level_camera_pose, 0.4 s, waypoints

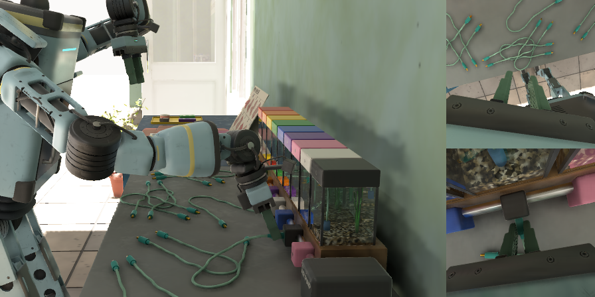R 116 417 1201, 39 92 2, 6 0 -100, 12. L -247 120 1659, 20 98 -8, -40 0 -92, 30. Base. Camera 1294, 0 19 98, 100 -1 0
R529604550539592502506500400012 L438530665520598492460500408030 B500500500

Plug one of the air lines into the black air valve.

R531604550541591502506499400000 L439530665520598492460500408030 B501500501
